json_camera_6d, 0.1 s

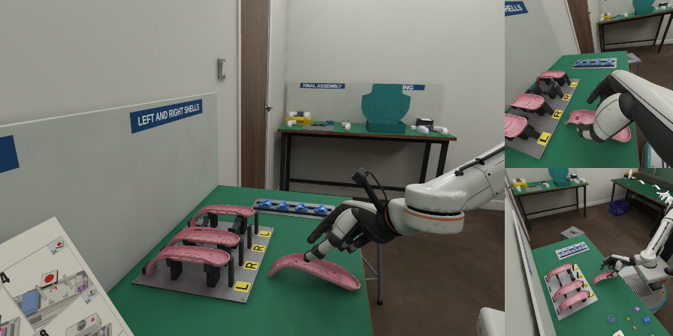R 140 180 738, -69 64 35, 25 -24 94, 38, tips 21 26 177, 21 108 178, 9 62 105, -14 57 94, -30 55 85. Base. Camera 476, 1 -96 -29
{"arm": {"position": [0.140, 0.180, 0.738], "rotation": [-0.678, -0.735, -0.004, 0.252, -0.239, 0.938], "gripper": 0.038, "thumb": [0.021, 0.026, 0.177], "index": [0.021, 0.108, 0.178], "middle": [0.009, 0.062, 0.105], "ring": [-0.014, 0.057, 0.094], "little": [-0.030, 0.055, 0.085]}, "base": [0.000, 0.000, 0.000]}

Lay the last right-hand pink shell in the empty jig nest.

{"arm": {"position": [0.156, 0.188, 0.736], "rotation": [-0.677, -0.736, 0.004, 0.262, -0.236, 0.936], "gripper": 0.038, "thumb": [0.021, 0.026, 0.177], "index": [0.021, 0.108, 0.178], "middle": [0.009, 0.062, 0.105], "ring": [-0.014, 0.057, 0.093], "little": [-0.030, 0.056, 0.084]}, "base": [0.000, 0.000, 0.000]}
